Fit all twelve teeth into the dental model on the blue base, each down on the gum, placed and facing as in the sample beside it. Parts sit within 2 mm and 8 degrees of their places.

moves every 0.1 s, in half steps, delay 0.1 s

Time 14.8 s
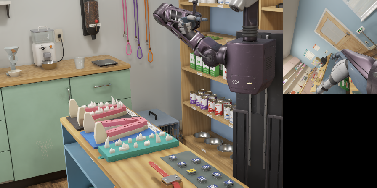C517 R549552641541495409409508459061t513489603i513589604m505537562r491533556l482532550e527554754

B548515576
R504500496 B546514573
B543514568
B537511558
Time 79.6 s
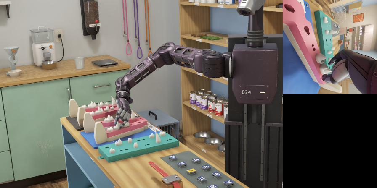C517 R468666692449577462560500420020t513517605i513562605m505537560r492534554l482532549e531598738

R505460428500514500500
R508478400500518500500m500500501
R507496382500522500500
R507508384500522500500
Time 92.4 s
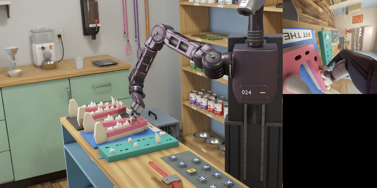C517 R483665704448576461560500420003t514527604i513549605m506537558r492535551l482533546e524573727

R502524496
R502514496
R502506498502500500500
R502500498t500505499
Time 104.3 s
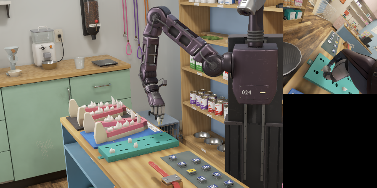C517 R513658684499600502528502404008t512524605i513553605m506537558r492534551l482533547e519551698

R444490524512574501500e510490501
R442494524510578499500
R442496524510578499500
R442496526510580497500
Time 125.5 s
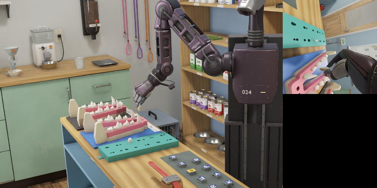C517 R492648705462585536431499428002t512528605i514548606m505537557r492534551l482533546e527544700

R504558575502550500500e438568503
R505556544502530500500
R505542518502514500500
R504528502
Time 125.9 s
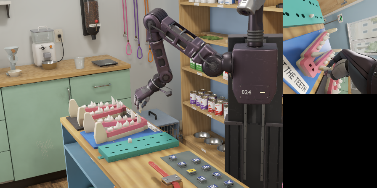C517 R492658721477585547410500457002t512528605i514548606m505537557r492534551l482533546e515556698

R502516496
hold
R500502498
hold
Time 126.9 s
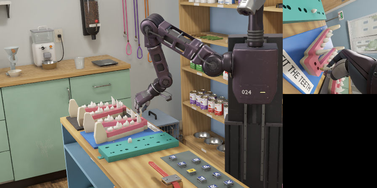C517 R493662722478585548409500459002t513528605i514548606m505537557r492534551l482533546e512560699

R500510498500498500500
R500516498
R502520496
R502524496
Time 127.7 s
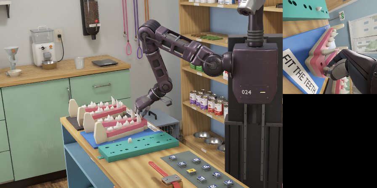C517 R492668722478585548409500458002t513528605i514548606m505537557r492534551l482533546e509567700

hold
hold
R500500498t500503499i500497499
Rt501500500i500499500
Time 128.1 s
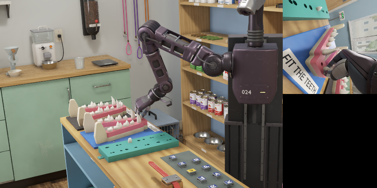C517 R492669722478585548409500458002t513528605i514548606m505537557r492534551l482533546e508567700

R502502498t500498500i500502500
Rt500496500i500504500
Rt500492500i500510499m500500501r500500501l500500501
R502496498t499493500i499510499m500499503r500500502
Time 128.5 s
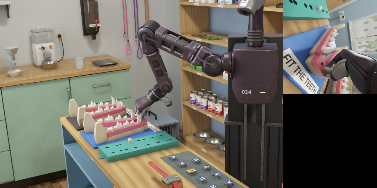C517 R492669722478585548409500458005t513526605i514550606m505537557r492534551l482533546e508567700

R502486496t499497500i499506499r500499502l500500502
R502474496i499501500m500499503r500499502
R500458498m500500502r500500502
R500444498t500501500r500500502l500500501
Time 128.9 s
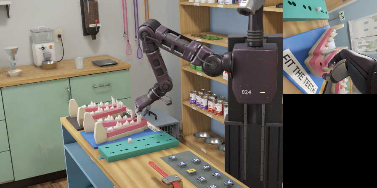C517 R492667722478585548409500458014t513520605i513558605m505536560r492534553l482533548e509565700

R502430498m500501501l500500501e545428485
R502420498m500501501e548424470
R502418498e540432447
R502426498l501500501e527448434
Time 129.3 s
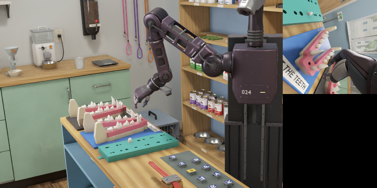C517 R492654722478585548409500458013t513521605i513558606m505536562r492534555l482533549e517552696

R500454496e515470455
R500480498e505488482
hold
hold
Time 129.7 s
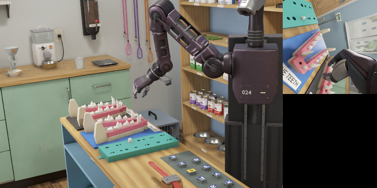C517 R492644722478585548409500458013t513521605i513558606m505537562r492534555l482533550e521544687

hold
hold
hold
R500500494500498500500
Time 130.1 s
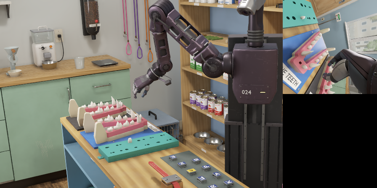C517 R492644722478585548409500458013t513521605i513558606m505537562r492534555l483533550e521544687

R499502488500494500500
R496504476498486498500
R495506463496478496500
R494508451494470494500e496502496
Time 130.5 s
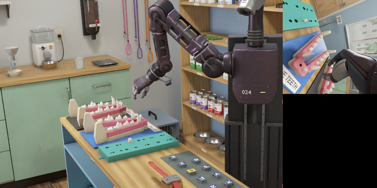C517 R492644720476585547411500454013t513521605i513558606m505537562r492534555l483533550e521545687

R495512439492462493500e494504494
R496514427493454491500e494504496
R498514418491446491500e496504498
R505512410491440491500e494502496
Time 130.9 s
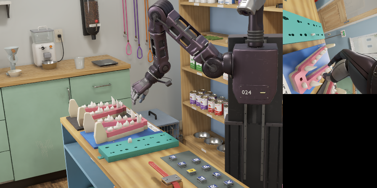C517 R490647707469589534428502431013t513521605i513558606m505537562r492534555l483533550e521545686

R515512403491434491500e494504496
R526510400491426489500e494504496
R536510398489420489500e494506494
R548506403489414489500e492506493
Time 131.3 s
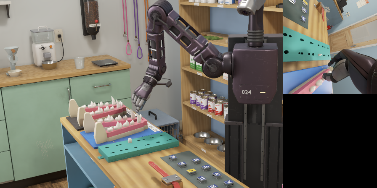C517 R493650687464592513467501405013t513521605i513558606m505537562r492534555l483533550e520545685

R557504408491408491500e492506493
R566502419491404491500e492506493
R575500434491400491500e493508491
R578498450492396493500e493508489
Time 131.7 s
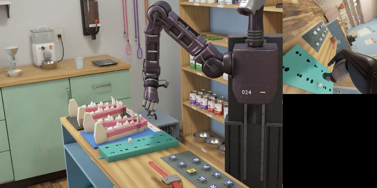C517 R504651669470594486529495404013t513521605i513558606m505537562r492534555l483533550e519546683

R579498468492394495500e491506489
R573498486494392498500e491506489
R564500503494390500500e491506489
R551500518496390502500e493506487
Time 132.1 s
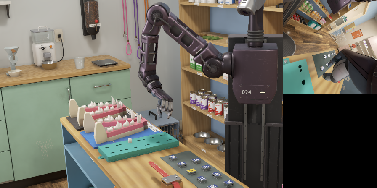C517 R520650664490594467584490447013t513521605i513558606m505537562r492534555l483533550e518546681

R534502531498390504500e493506487
R515504537500394506500e493504487
R497506542501394508500e493506487
R479506541501396510500e495506488
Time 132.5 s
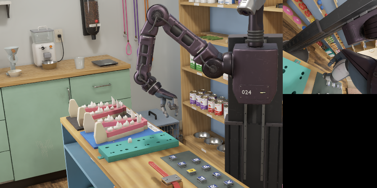C517 R526651670513593466598493518013t513521605i513558606m505537562r492534555l483533550e517547679

R461506537501400514500e495504488
R446506530501404516500e495504488
R434504521503408516500e495504488
R425502510503412518500e497504488
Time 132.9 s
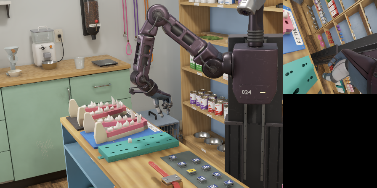C517 R519652677522595477571500570013t513521605i513558606m505537562r492534555l483533550e516548677

R420500498502418520500e497502490
R419498488502424520500e497502490
R421494480502430520500e497504492
R426492474502436520500e499502492
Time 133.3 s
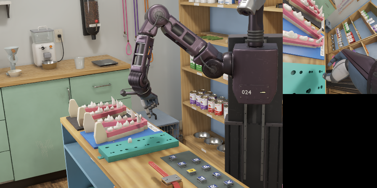C517 R501652677518598492515505599013t513521605i513558606m505537562r492534555l483533550e516548675

R432490471502444520500e498502494
R438488469503450518500e498502494
R448488468501458516500e498502496
R458488471501464514500e498500496
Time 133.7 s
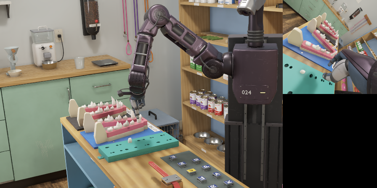C517 R487650672508600499477503597013t513521605i513558606m505537562r492534555l483533550e515549673

R468490473501472512500e498500496
R477492480501480508500e498502498
R487494487500488506500
R494496494
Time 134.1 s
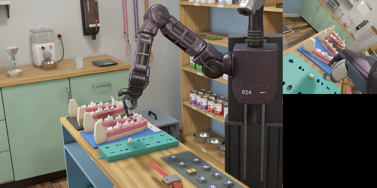C517 R481649667501600500460500592013t513521605i513558606m505537562r492534555l483533550e515549673

hold
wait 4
R504500502
hold
hold
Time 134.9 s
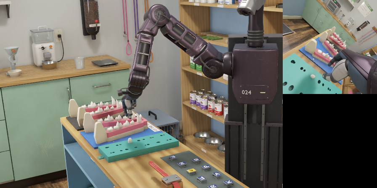C517 R480648667500600500459500591013t513521605i513558606m505537562r492534555l483533550e515548673

hold
R502502498498490500500e494506520
R502506500496478498500e493510542
R502512502494458496500e491516566
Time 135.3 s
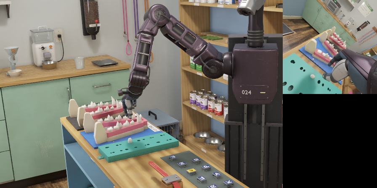C517 R480648667500600499458501591013t513521605i513558606m505537562r492534555l483533550e515549674

R500516502492442495500e497514562
R500520500492430493500
R500522498493422491500
R500524498493420489500
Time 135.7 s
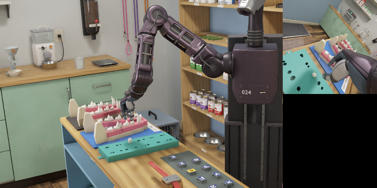C517 R480652667505600496429506570013t513521605i513558606m505537562r492534555l483533550e515551685

R500524498495418490500
R500524500497420492500
R500522498498420494500
R500514496498420496500
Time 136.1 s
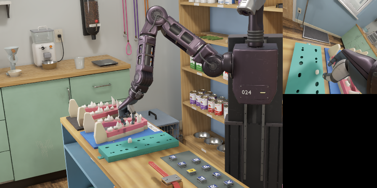C517 R480656667513599496405514528013t513521605i513558606m505537562r492534555l483533550e516552692

R502506496500418496500
R502500498500418498500e508508531
R502500498500420498500e506512533
R502500496500420500500
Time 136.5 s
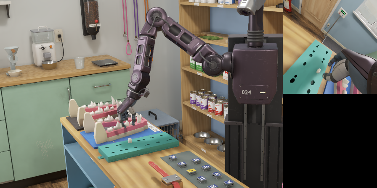C517 R480659667516599506407517467013t513521605i513558606m505537562r492534555l483533550e517553698

R502500496498420502500
R504500496496420504500e494510506
R504502498494418506500e488510493
R502502498492418505500
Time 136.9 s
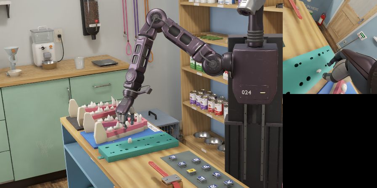C517 R481659667511599512438516423013t513521605i513558606m505537562r492534555l483533550e517555702

R502504500492418505500e477510464
R504504500490420503500e471514458
R504504498488420501500e467520455
R504504498488422499500e467528457
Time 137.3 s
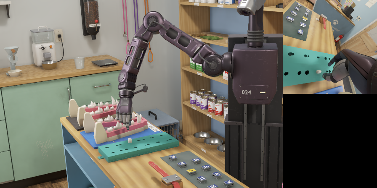C517 R480660667501600509487509401013t513521605i513558606m505537562r492534555l483533550e513557696

R502508500490432497500
R502528500492448497500
R502550500494466498500
R502562500496482500500
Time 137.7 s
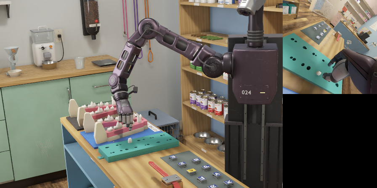C517 R480662667499600502534502406013t513521605i513558606m505537562r492534555l483533550e507563690

R502560498
R502546498
R504534498
R502516498
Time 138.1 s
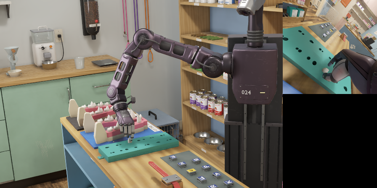C517 R480673667500600500541500409013t513521605i513558606m505537562r492534555l483533550e503573691

R502506498
hold
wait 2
Rt500506500i500494500
hold
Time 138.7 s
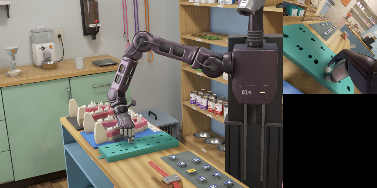C517 R480676667500600500541500409013t513521605i513558606m505537562r492534555l483533550e502575692

Ri500494500
Rt500505500i501494500
Rt500505500i501494500
Rt500505500i501493500
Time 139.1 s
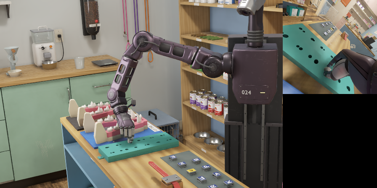C517 R480676667500600500541500409003t513528605i513551606m505537562r492534555l483533550e502575692

Rt500503499i500496499
Rt500505498i501494497m500500498r500500498l500500499
R502494498m500500497l500500498
R502482498r500500497
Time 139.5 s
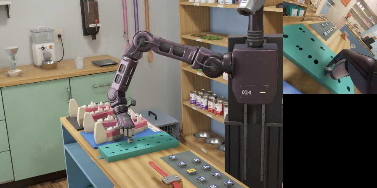C517 R480676667500600500541500409002t513528605i513549606m505537562r492534555l482533550e502575692

R502466498m500500497l500500498
R502452498
R504436506500504500500
R507422517500514500500r500501499l500500499
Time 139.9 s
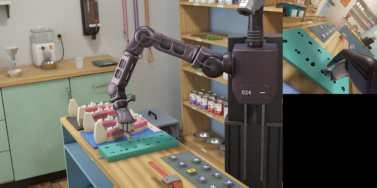C517 R480670667500600500541500409002t513528605i513549605m506537558r492534552l482533547e504570691

R513412537500532498500
R520408558500554500500
R524424578500570500500
R529452588500580500500
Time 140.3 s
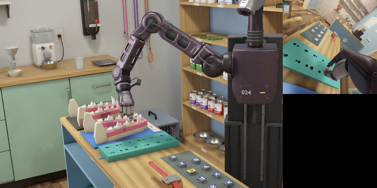C517 R483651675499600500515500401002t512528605i513549605m506537558r492534552l482533547e513556694

R529478594500584498500
R529494596500586498500e550478548
R529500596500586500500e550484548
R531504593502584500500e545488542
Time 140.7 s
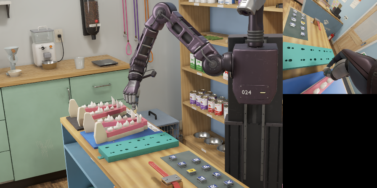C517 R488647694500600499459499409002t512528605i513549605m506537558r492534552l482533547e525547703

R529516590502582498500e524498526
R528532584500576498500e491514511
R521548570502564500500e466530501
R514556547502546500500t501505498i500496499m500500499r500500499e448542496
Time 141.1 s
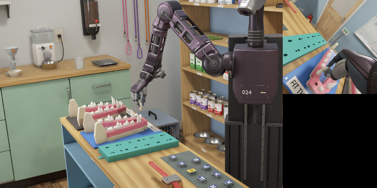C517 R494652712500600498417499444002t512528605i513549605m506537558r492534552l482533547e531547710

R508552527502528500500e446546492
R503538510502512500500e457538491
R502524500e472526494
R502512498
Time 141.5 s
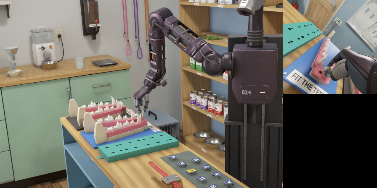C517 R495660718500600499409500459002t513529604i513550606m506537557r492534551l482533546e522555709

R502506498
hold
R500500496
hold
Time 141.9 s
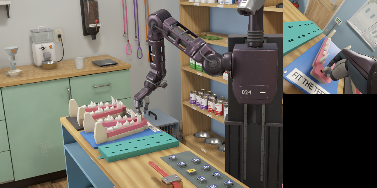C517 R495662718500600500409500459002t513529604i513550606m506537557r492534551l482533546e520556709

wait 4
R500498496
hold
hold
hold
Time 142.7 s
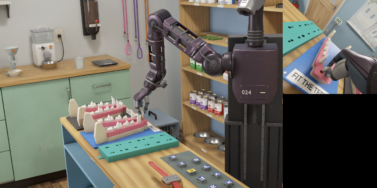C517 R495662718500600500409500459002t513529604i513550606m506537557r492534551l482533546e520556708

R500504496
R500508496500498500500
R500516496
R502520496t501504499i501494498
R502524496
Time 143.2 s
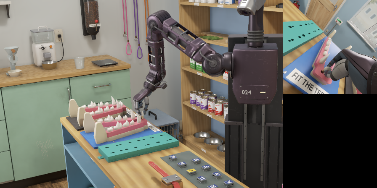C517 R494664718500600500409500458002t513529604i513550606m506537557r492534551l482533546e519558709

R502522498
R502516498
hold
hold
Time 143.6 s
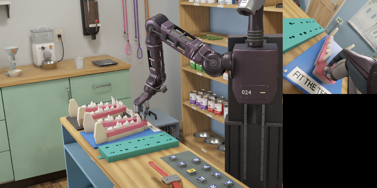C517 R495668718500600499409500458002t513528604i513549605m506537557r492534551l482533546e517562710

hold
Rt500502500i500498500
R500502498t501500500i500499500
Rt500498500i500502500
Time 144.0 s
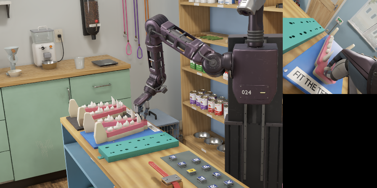C517 R495668718500600500409500458002t513528604i513549605m506537557r492534551l482533546e517562710

Rt500496500i500504500
Rt500489500i500512500m500500501r500500501l500500501
Rt499478500i499523500m500500502r500500502
Rt499469500i499531500r500499503
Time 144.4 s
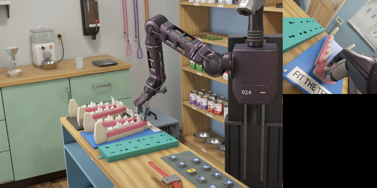C517 R494669718500600500409500458009t513524605i513554606m506537557r492534551l482533547e517562710

Rt500472499i500528498m500500504l500500501
Rt500482498l500500501
Rt500492498r500500502l500500501
Ri500503499l500500501
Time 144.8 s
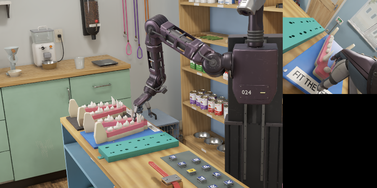C517 R494669718500600500409500458056t513492604i513586605m506537561r492533554l482533548e517562710

R500496496l500499502
R495486492506496502500
R487472485510490505500
R472448474517480509500e498458446
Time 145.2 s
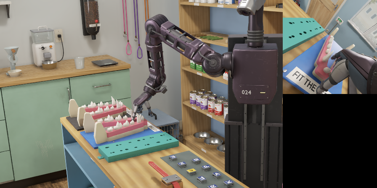C517 R494668717500600501410500457061t513489603i513589604m506537562r492534555l482533550e517561710

R459426463523472514500e491448407
R449410454529466518500e489446379
R448404450530464522500e496454371
R450406452528464524500e500468374
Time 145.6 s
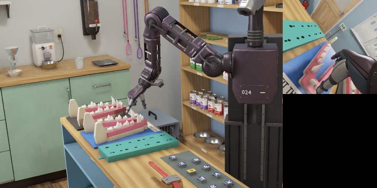C517 R486655712490598515418500443061t513489603i513589604m506537562r492534555l482532550e517552694

R453416458524468522500e499484382
R464438469517476517500m500500501e497500409
R475456480511482513500e495508437
R489478489e496508470
